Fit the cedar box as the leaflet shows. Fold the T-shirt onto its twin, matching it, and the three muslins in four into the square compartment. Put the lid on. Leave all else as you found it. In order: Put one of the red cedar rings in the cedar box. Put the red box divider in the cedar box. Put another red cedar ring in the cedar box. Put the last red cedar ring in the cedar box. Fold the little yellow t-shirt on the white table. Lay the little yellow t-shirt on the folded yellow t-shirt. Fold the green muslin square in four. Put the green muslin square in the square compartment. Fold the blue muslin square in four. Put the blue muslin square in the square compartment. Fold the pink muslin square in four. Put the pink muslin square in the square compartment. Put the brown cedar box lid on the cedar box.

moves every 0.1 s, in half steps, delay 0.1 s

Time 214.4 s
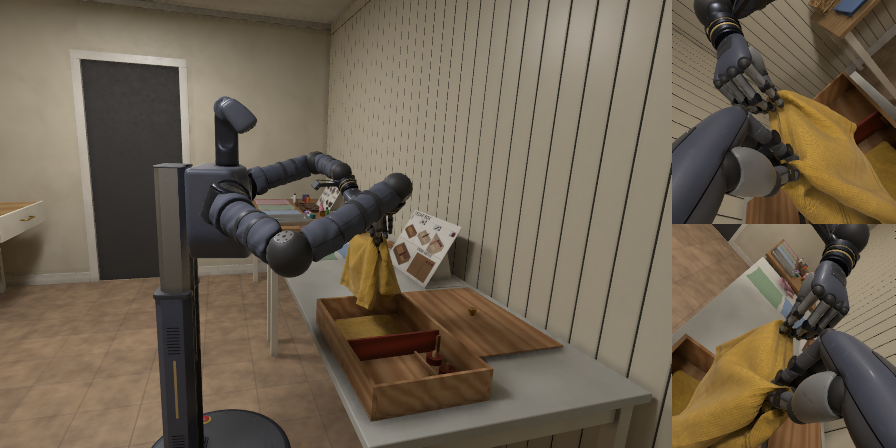C512 R532570522510595530473474593000t515539625i521553626m503549626r487547622l473549609e479562443 L522571554524595481472525593000t516460625i522446627m503451626r487453622l472451609e482529661

R464488549501508502500 L474482549497508503500
R459496554500508502500 L470494559498510501500
R459500552501508502500 L469498561498510501500e461522554
R461500552501508502500 L470500559498510501500e457520552
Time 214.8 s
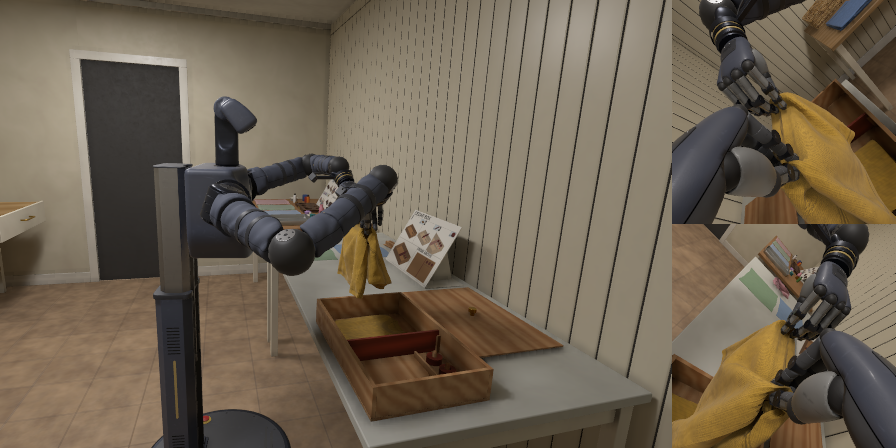C512 R523567534509595530479473594000t515539625i521553626m503549626r487547622l473549609e480561444 L516568566522595477479527594000t516460625i522446627m503451626r487453622l472451609e473533674

R461500552501508502500 L470500557498510501500
R459500552501508502500e504494501 L470500557498510501500t504460478
R462500549502508500500 L473500555499508504500
R470500540502506500500 L478502542500506502500
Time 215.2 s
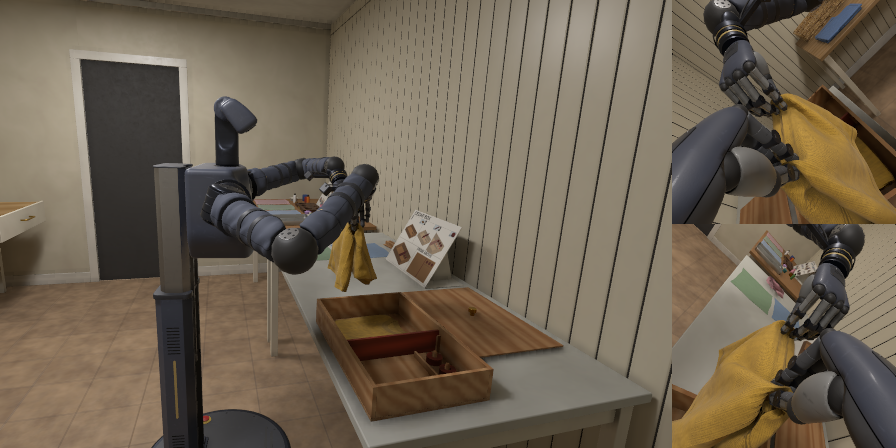C512 R515568544510595530484472595000t515539625i521553626m503549626r487547622l473549609e481561445 L510568577519595474485529594000t516460625i522446627m503451626r487453622l472451609e466537683

R480500526501504502500 L485500527500504502500
R491502510 L495500513
L500500502500502500500
hold
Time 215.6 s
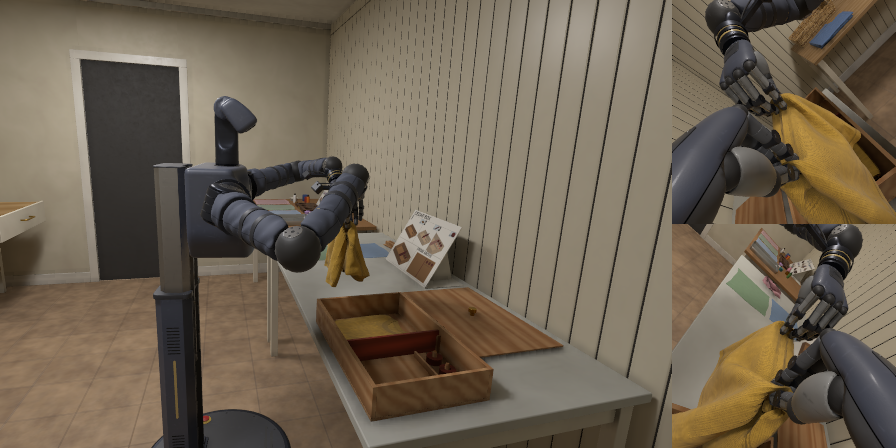C512 R512568549509595530487471595000t515539625i521553626m503549626r487547622l473549609e483561446 L507568582518595473487530595000t516460625i522446627m503451626r487453622l472451609e460540687

hold
hold
hold
hold
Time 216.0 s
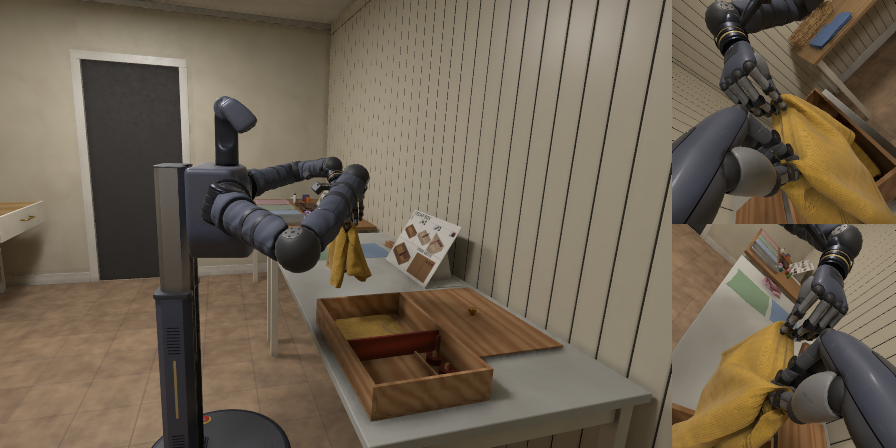C512 R512568549510595531487471595000t515539625i521553626m503549626r487547622l473549609e483561446 L507568582518595473488530595000t516460625i522446627m503451626r487453622l472451609e460540687

hold
hold
hold
hold
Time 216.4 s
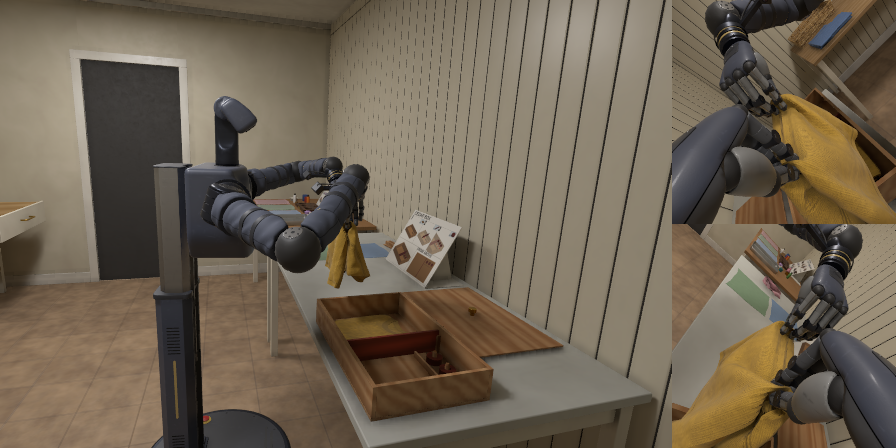C512 R512568549510595531487471595000t515539625i521553626m503549626r487547622l473549609e483561446 L507568582518595473488530595000t516460625i522446627m503451626r487453622l472451609e461540687

hold
hold
hold
hold
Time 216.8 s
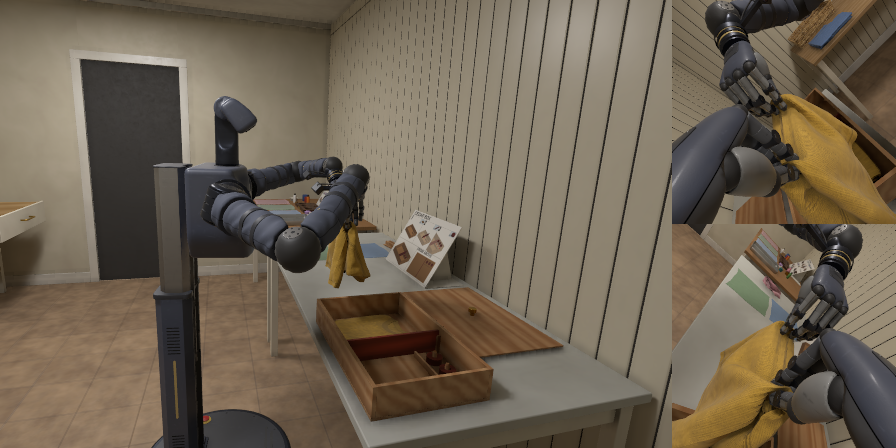C512 R512568549510595531487471595000t515539625i521553626m503549626r487547622l473549609e483561446 L507568582518595473488530595000t516460625i522446627m503451626r487453622l472451609e461540687

R498498500
hold
hold
hold
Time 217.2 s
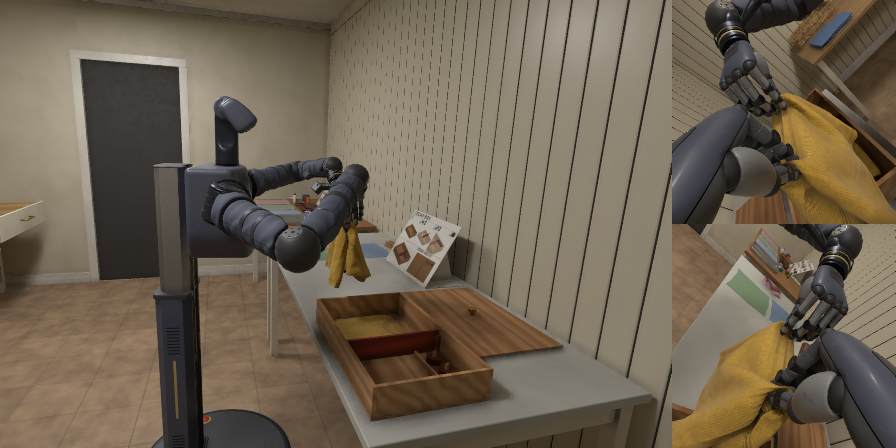C512 R512568549510595531487471595000t515539625i521553626m503549626r487547622l473549609e483561446 L507568582518595473488530595000t516460625i522446627m503451626r487453622l472451609e461540687

hold
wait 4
B500500503
B500500512
R500500500 L500498502 B500500527
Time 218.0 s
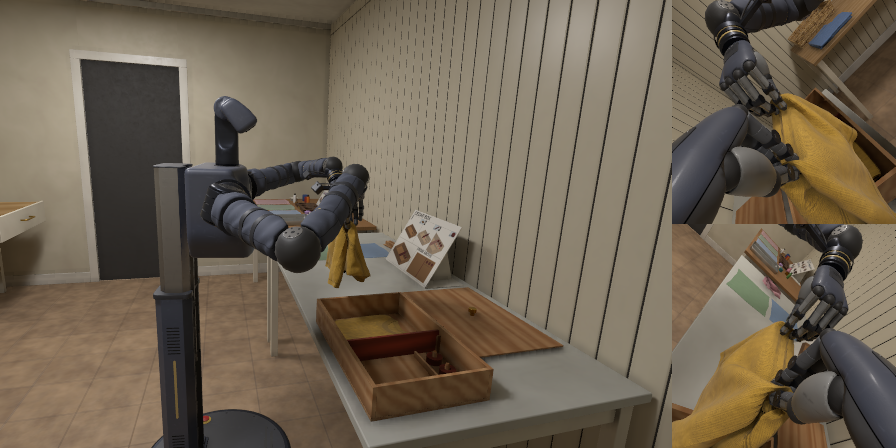C512 R512568549509595531486471595000t515539625i521553626m503549626r487547622l473549609e484561447 L507568583518595473487530595000t516460625i522446627m503451626r487453622l472451609e459540688

B500500542
L498500506 B500500554
R498500506 L498500506 B500500563
B500500568
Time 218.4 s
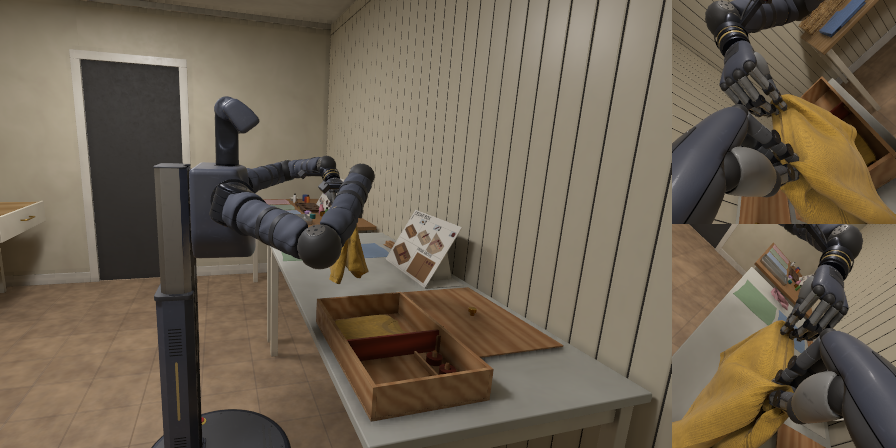C512 R513568564505595532473471592000t515539625i521553626m503549626r487547622l473549609e501561461 L503568597521595476474530592000t516460625i522446627m503451626r487453622l472451609e438540695

R500498500 B500500569
L497498501i496525488 B500500566
B500500560
B500500550
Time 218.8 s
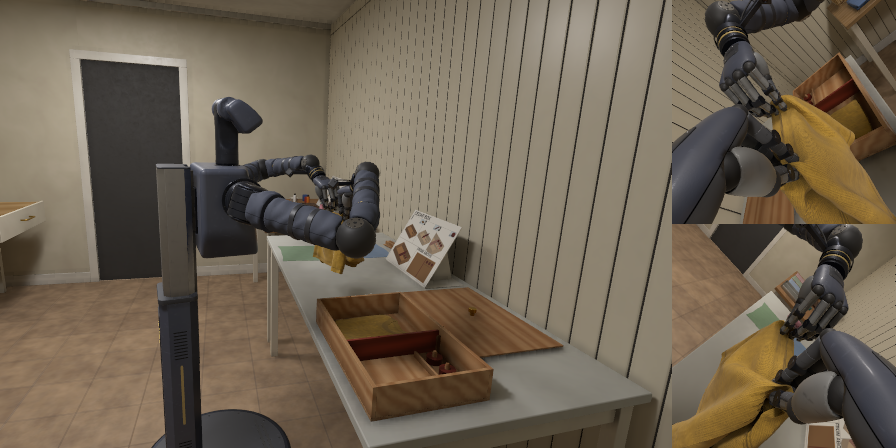C512 R509568587498595532455471584000t515539625i521553626m503549626r487547622l473549609e520561483 L494568617526595480456530585000t516460625i522446627m503451626r487453622l472451609e410540699

B500500538
R501500496 L501500498 B500500523
L502500497 B500500509
R502500494
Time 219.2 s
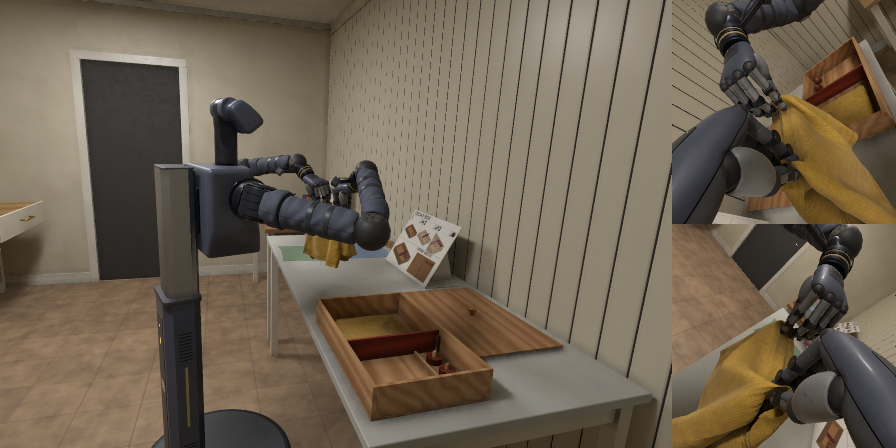C512 R506568598495595531447471579000t515539625i521553626m503549626r487547622l473549609e526561493 L487568626528594483447530580000t516460625i522446627m503451627r487453622l472451609e399541699

hold
hold
hold
L499500502
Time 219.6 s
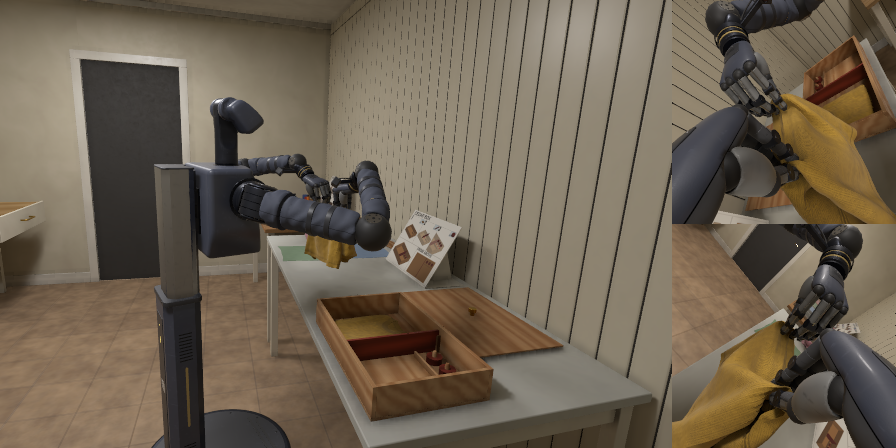C512 R506568597495595532447471579000t515539625i521553626m503549626r487547622l473549609e526561492 L488568625528595483447530580000t516460625i522446627m503451627r487453622l472451609e400540699

hold
E493502
E481506
E475508
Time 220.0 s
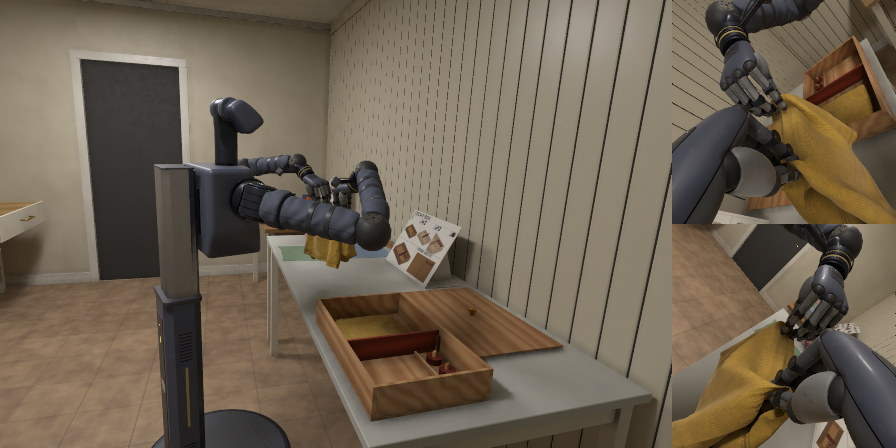C512 R506568597495595532447471579000t515539625i521553626m503549626r487547622l473549609e525561492 L488568625528595483447530580000t516460625i522446627m503451627r487453622l472451609e400540699

E480506
hold
hold
hold
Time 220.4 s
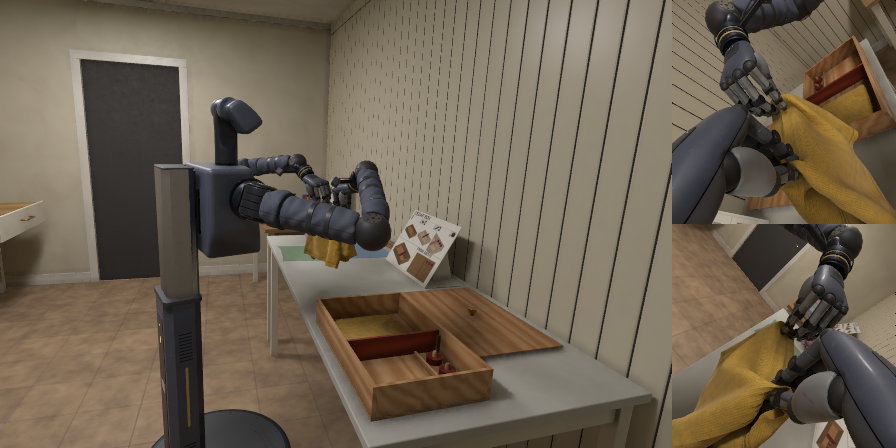C512 R506568597495595532447471579000t515539625i521553626m503549626r487547622l473549609e525561492 L488568625528595483447530580000t516460625i522446627m503451627r487453622l472451609e400540699

hold
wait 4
R493510500 L493510500
R486524500501500503500 L484524502497500501500
R477538502 L475538505
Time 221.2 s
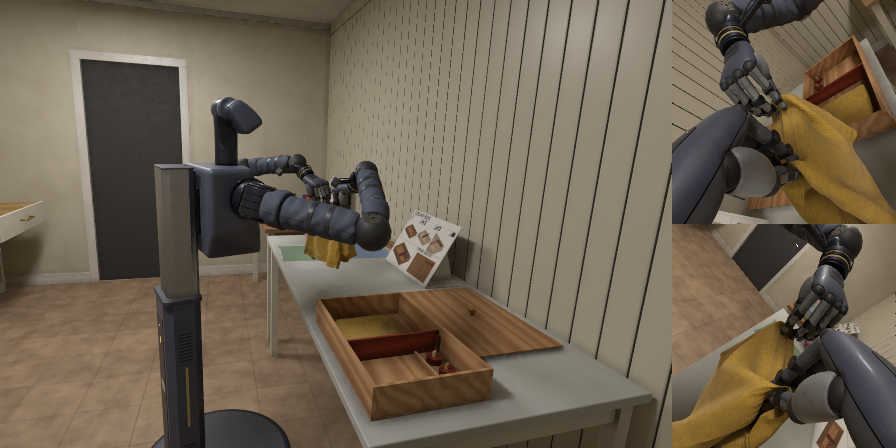C512 R506569597495595532447471579000t515539625i521553626m503549626r487547622l473549609e525561492 L487569625528595483447530580000t516460625i522446627m503451627r487453622l472451609e399541699

R470548502501500503500 L469546503497500501500
R468552501502498504500 L466550504496502502500
R468552501501498506500 L466550504494502501500
R468552501 L467552502
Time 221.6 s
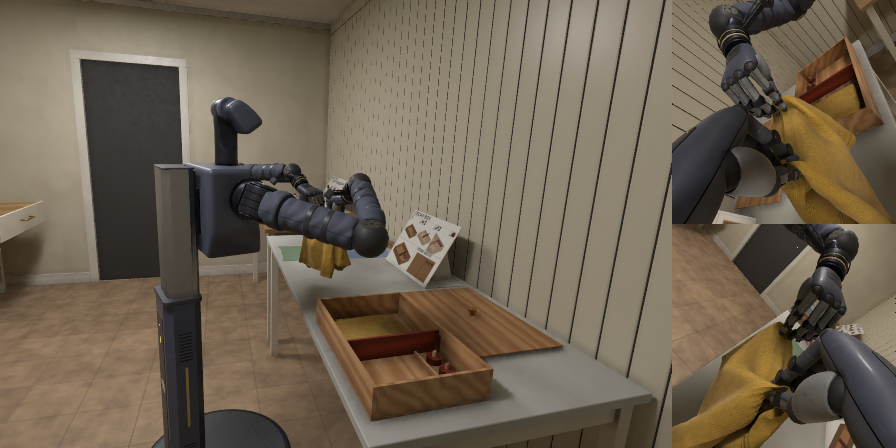C512 R500578598492594533447468579000t515539625i521553626m503549626r487547622l473549609e524565490 L481578626527594480448531579000t516460625i522446627m503451627r487453622l472451609e392547700

R471552500501500503500 L469552503497500501500e464518500
R476552503 L476552508497500501500
R486552507502500501500 L485550512
R501546513503500499500 L500546514499500497500
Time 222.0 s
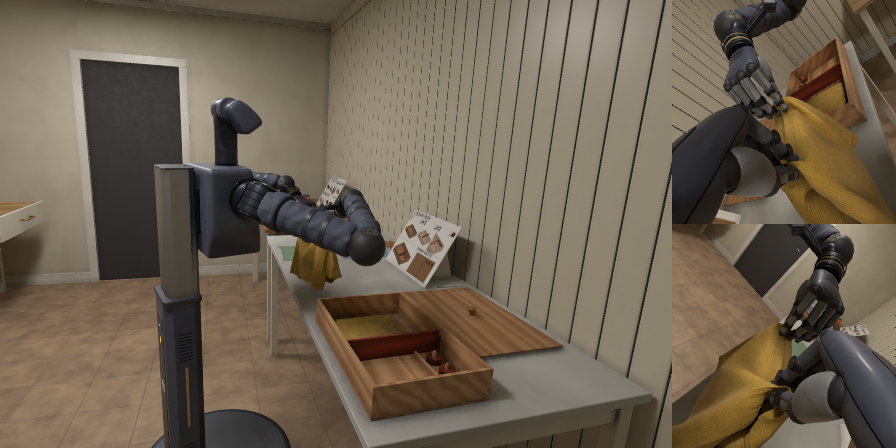C512 R493591599490594533448467578000t515539625i521553626m503549626r487547622l473549609e522571489 L474591627527594477448534578000t516460625i522446627m503451627r487453622l472451609e384553700

R516540515504502498500e498512503 L514540519502498497500
R524534518502502497500 L523532520502498497500
R528528519503502495500 L528526519502498497500
R530526520503502495500 L530524520503498495500
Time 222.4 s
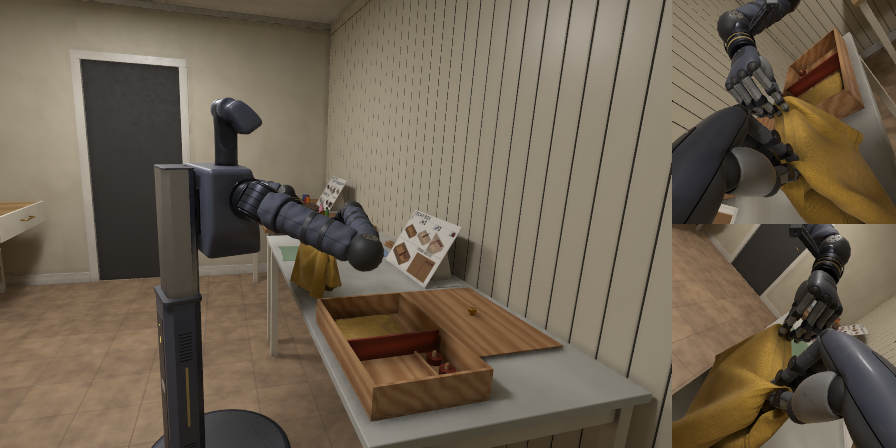C512 R496599602491593535448466578000t515539625i521553626m503549626r487547622l473549609e521574490 L477599630529593478448534578000t516460625i522446627m503451627r487453622l472451609e384557700

R531526518503502495500 L528526519503498495500
R529526517502502497500 L527526520503498495500
R528528519502502497500 L527526520502498497500
R528528519503502495500 L528526519502498497500e517506499
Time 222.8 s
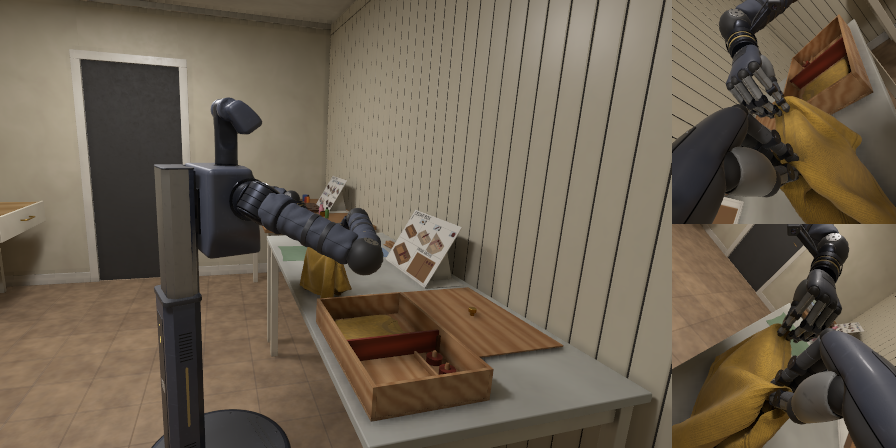C512 R502605606495593537448466578000t515539625i521553626m503549626r487547622l473549609e522577492 L483605635533592481449535578000t516459625i522446627m503451627r487453622l472451609e387560700

R528528516503502495500 L527528518504498498500
R528528516502502497500 L527528518502498497500
R527530518502502497500 L525530517502498497500
R527530518502502497500 L526528519502498497500
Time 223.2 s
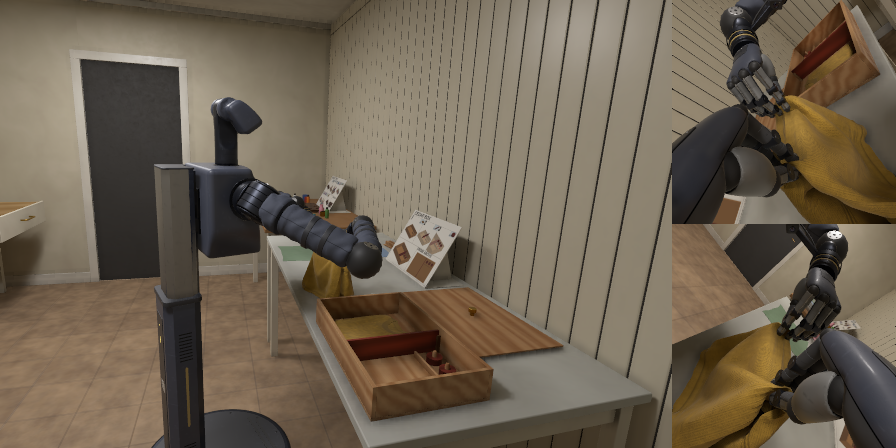C512 R509612611498592539448465578000t515539625i521553626m503549626r487547622l473549609e521581496 L490612639535592482448535578000t516459625i522446627m503451627r487453622l472451609e392564699

R528530516501502496500 L526528519502498497500
R527528518501502496500 L526530519502498497500
R525528517502502497500 L527528518502498497500
R526530515502502497500 L527528518502498497500
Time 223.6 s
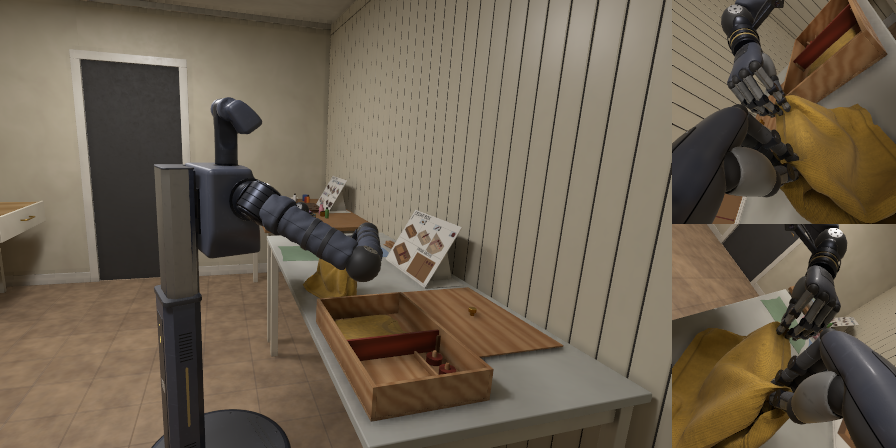C512 R515618614501592540448466578000t515539625i521553626m503549626r487547622l473549609e521584499 L496618643537591484449535578000t516459625i522446627m503451627r487453622l472451609e395567699

R528530516502502497500 L525530517502498497500
R527528518502502497500 L524530518504498498500
R527526518502502497500 L526528519502498497500
R525526517502502497500e499508519 L526526519502498497500
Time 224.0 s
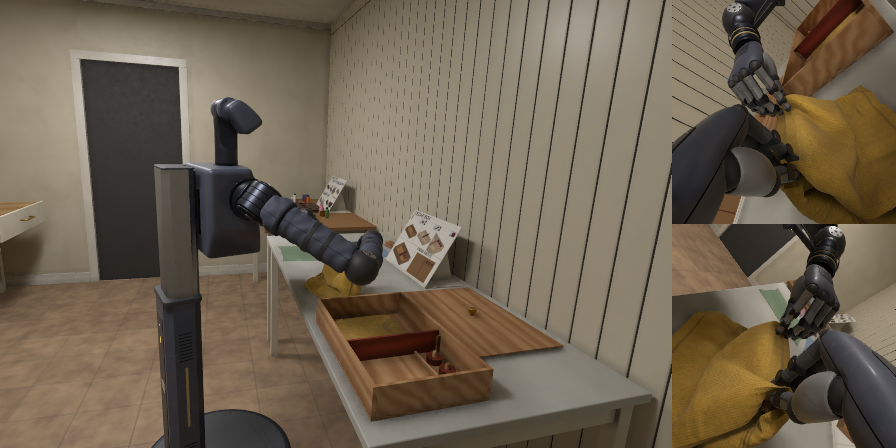C512 R520625618503591542448466578000t515539625i521553626m503549626r487547622l473549609e521588503 L501625646539591486448534578000t516459625i522446627m503451627r487453622l472451609e399572697

R526528515e501508517 L524528518502498497500
R526526515502500497500 L525526517502498497500
R526526515 L525526517502498497500
R525526517502502497500 L524524518e518512491
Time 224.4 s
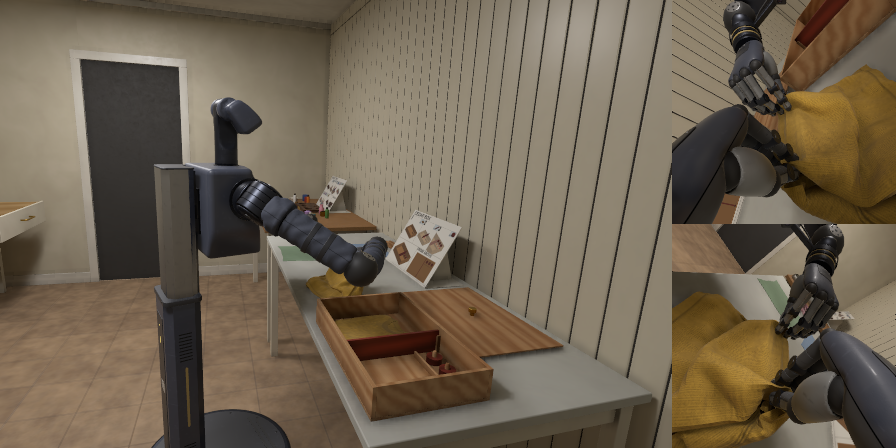C512 R526631622505590543448465578000t515539625i521553626m503549626r487547622l473549609e520591508 L507631650542590488448535578000t516459625i522446627m503451627r487453622l472451609e402578695

R525526517 L524524518501498498500
R524524514501502496500 L524524518504498498500
R524524514 L523526515
R526524515 L525524517502498497500
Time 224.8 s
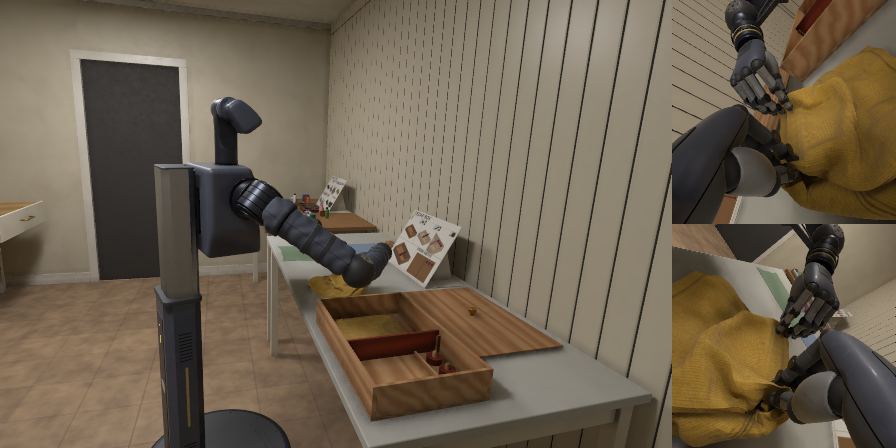C512 R533637626507589544448466578000t515539625i521553626m503549626r487547622l473549609e519594514 L514637655543589490448534578000t516459625i522446627m503451627r487453622l472451609e408582691

R525524517502502497500 L525524517
R525524517 L524526518501498498500
R525524517 L524524518502498497500
R523524515501500498500 L523526515
